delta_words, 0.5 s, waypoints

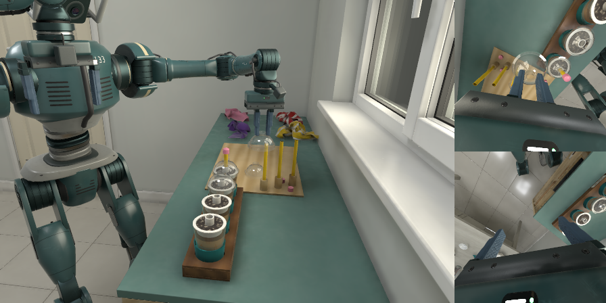R -325 139 625, 0 100 0, 70 0 72, 110. L 112 279 904, 0 100 1, -99 0 -14, 24. Base. Camera 530, 1 36 93, 100 -1 0

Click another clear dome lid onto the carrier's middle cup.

R right 0 L left 105 down 23 near 160 cw 12 close 23 B500500500
